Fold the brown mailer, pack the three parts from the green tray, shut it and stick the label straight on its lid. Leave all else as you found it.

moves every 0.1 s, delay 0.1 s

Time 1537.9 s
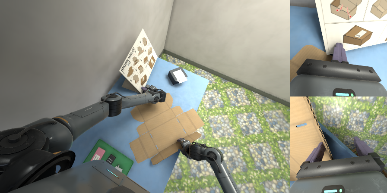C568 R566719239498600506541506409094e593629166 L493712354439556556567499574000e458631291

hold
hold
hold
hold
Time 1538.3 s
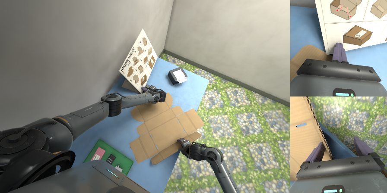C568 R566719239498600506541506409094e593629166 L493712354439556556567499574000e458631291

hold
hold
hold
hold
hold
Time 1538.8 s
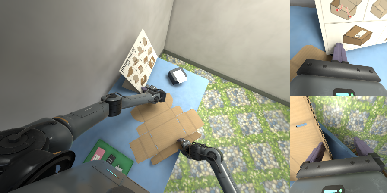C568 R566719239498600506541506409094e593629166 L493712354439556556567499574000e458631291

hold
hold
hold
hold
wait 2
